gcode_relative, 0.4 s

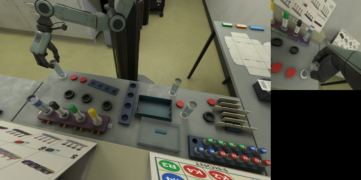R -123 -570 127, 0 0 -100, 28 -96 -1, 27, tips 19 32 149, 31 78 150, 8 78 150, -13 48 73. Base. Camera 572 -648 622, -38 43 -82, 73 68 2

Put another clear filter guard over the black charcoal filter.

G91 G1 X53.8 Y-21.3 Z58.0 A0.0 B0.0 C0.0 S12.5
M100 (thumb) -0.1 2.6 -0.9
M100 (index) 0.2 -1.0 -0.3
M100 (middle) -0.5 -1.1 -0.4
M100 (ring) 0.0 1.0 -2.9
